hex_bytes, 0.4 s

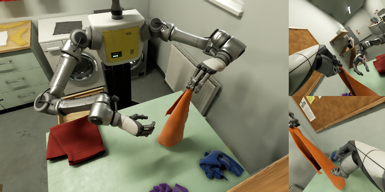R 49 636 401, 68 50 53, 62 0 -79, 31, tips 15 27 135, 25 74 135, 7 74 135, -11 74 131. L 214 447 449, -44 82 -38, 61 58 54, 0, tips 17 -42 135, 27 -55 136, 7 -54 136, -11 -51 132. Base. Camera 1748, 3 75 66, 100 -5 0

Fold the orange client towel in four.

7F67C98747E2831805B4A800800800800800800800800800800800800800800800800800800FFF800800800800800800800800800800800800800800800
